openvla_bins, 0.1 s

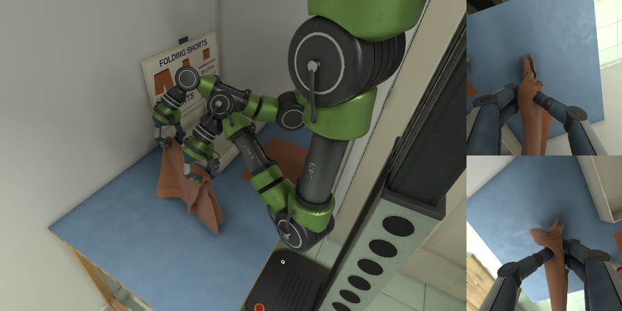R -221 -35 929, -11 80 59, 81 -27 51, 1, tips 0 6 139, 12 24 146, -12 24 146. L -107 73 807, -11 80 59, -82 27 -51, 3, tips 0 -9 140, 12 -29 146, -12 -28 145. Base. Camera 822, 2 -76 -65

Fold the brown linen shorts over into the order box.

128 119 130 126 131 133 0 128 128 128 128 128 128 128 128 128 123 120 129 126 131 133 0 128 128 128 128 128 128 128 128 128 128 128 128
